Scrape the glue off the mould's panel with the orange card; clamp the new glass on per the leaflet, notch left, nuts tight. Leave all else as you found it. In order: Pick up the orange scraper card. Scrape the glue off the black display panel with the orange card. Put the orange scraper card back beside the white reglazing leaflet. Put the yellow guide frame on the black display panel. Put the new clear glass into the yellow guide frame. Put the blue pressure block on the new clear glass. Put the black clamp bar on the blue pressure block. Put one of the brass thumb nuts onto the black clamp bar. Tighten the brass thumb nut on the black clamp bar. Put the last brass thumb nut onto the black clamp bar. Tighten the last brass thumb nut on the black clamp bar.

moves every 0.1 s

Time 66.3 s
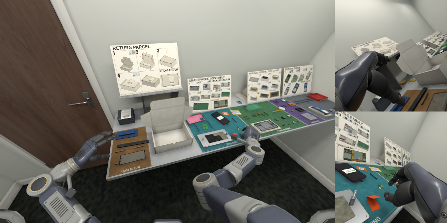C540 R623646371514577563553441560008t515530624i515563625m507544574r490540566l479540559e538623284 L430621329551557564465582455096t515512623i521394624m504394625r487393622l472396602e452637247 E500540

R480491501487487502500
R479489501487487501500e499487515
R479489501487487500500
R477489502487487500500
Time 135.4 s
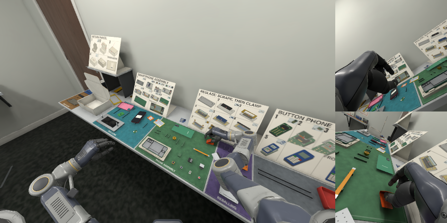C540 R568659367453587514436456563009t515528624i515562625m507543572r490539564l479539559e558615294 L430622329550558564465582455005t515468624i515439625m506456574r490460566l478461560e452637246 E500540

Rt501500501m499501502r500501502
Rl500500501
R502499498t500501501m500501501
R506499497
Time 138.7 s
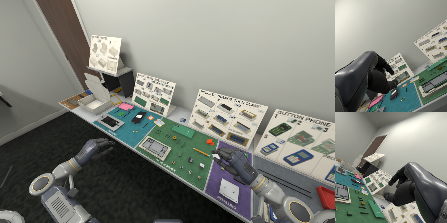C540 R551612311450554567469416544008t515530625i516563625m506544574r490540566l479539560e550628206 L430622330550557564465582455005t515468624i515439625m506456574r490460566l478461560e452637247 E500540

R532514518505503501500
R537517528500499499500
R535517532497498498500
R529515531496498497500
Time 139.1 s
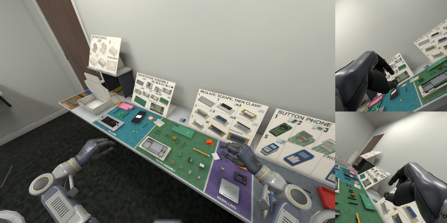C540 R566619323450554567467416544008t515530625i516563625m506544574r490540566l479539560e549636227 L430622330550558564465582455005t515468624i515439625m506456574r490460566l478461560e451637246 E500540

R520512525496498498500
R512508517497498499500
R506503507
R502500500500500499500
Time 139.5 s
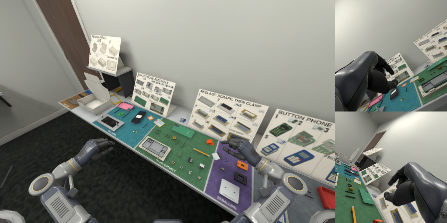C540 R571622329449557564465418545008t515530625i516563625m506544574r490540566l479539560e548637249 L430622329550558564465582455005t515468624i515439625m506456574r490460566l478461560e452637246 E500540

R500499498
hold
B500501499
B500506495
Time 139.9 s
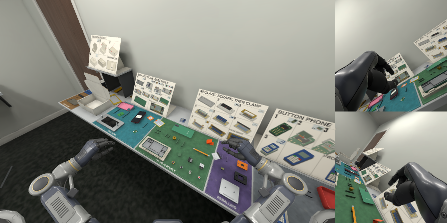C540 R571622329449557564465418545008t515530625i516563625m506544574r490540566l479539560e547637249 L430622329550558564465582455005t515468624i515439625m506456574r490460566l478461560e452637246 E500540

B500513488
B501520480
B501527473
B502534467
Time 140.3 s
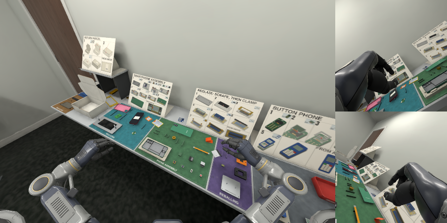C540 R570622329449557564465418545008t515530625i516563625m506544574r490540566l479539560e548637249 L430622329550558564464582455005t515468624i515439625m506456574r490460566l478461560e453637246 E500540

B502541460
B503547454
B503552449
B504556445
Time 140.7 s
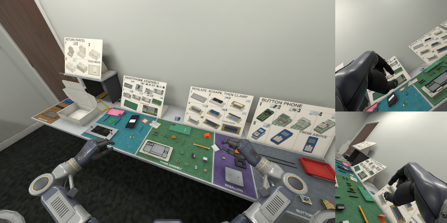C540 R571622329449557564465418545008t515530625i516563625m506544574r490540566l479539560e550637250 L430622330550558564465582455005t515468624i515439625m506456574r490460566l478461560e454637246 E500540

B504560441
B505564438
B505566435
B506568433
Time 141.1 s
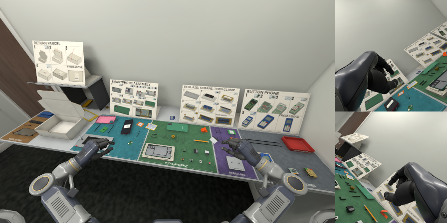C540 R571622329449557564465418545008t515530625i516563625m506544574r490540566l479539560e550637251 L430622330550558564465582455005t515468624i515439625m506456574r490460566l478461560e455637245 E500540

B506569432
B506569432
B505568433
B505567434
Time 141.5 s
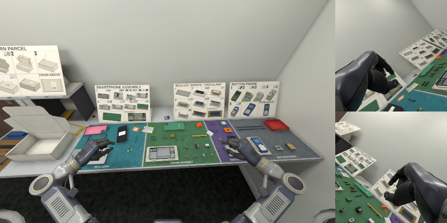C540 R571622329449557564465418545008t515530625i516563625m506544574r490540566l479539560e551637250 L430622330550558564465582455005t515468624i515439625m506456574r490460566l478461560e455637245 E500540

B505565436
B505562439
B504558443
B503553448
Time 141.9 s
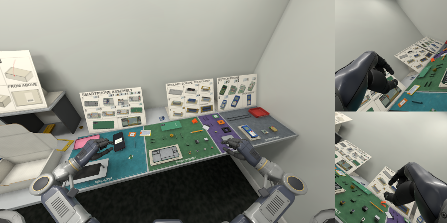C540 R571622329449557564465418545008t515530625i516563625m506544574r490540566l479539560e551637250 L430622330550558564465582455005t515468624i515439625m506456574r490460566l478461560e455637246 E500540

B503548453
B503543458
B502537464
B501530471
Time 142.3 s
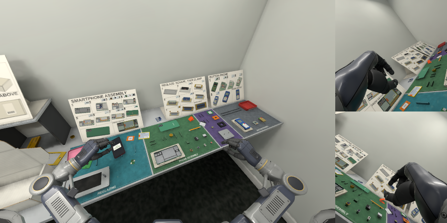C540 R571622329449557564465418545008t515530625i516563625m506544574r490540566l479539560e550637249 L431622330550558564465582455005t515468624i515439625m506456574r490460566l478461560e454637246 E500540

B501522477
B501515484
B500508492
hold
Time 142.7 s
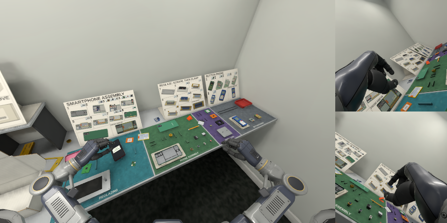C540 R571622329449557564465418545008t515530625i516563625m506544574r490540566l479539560e548637249 L431622329550558564465582455005t515468624i515439625m506456574r490460566l478461560e452637246 E500540

hold
hold
hold
hold
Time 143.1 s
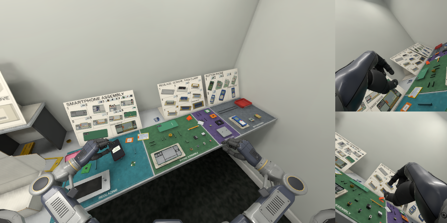C540 R571622329449557564465418545008t515530625i516563625m506544574r490540566l479539560e547637249 L430622329550558564465582455005t515468624i515439625m506456574r490460566l478461560e452637246 E500540

E502500
E518500
E547500
E581500
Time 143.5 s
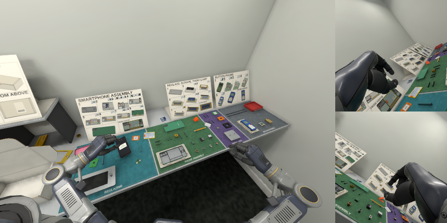C540 R581622320457557570470418549008t515530625i516563625m506544574r490540566l479539560e549637243 L442622337557558558460582459005t515468624i515439625m506456574r490460566l478461560e454637252 E506540

E606500
E616500
E607500
E581500
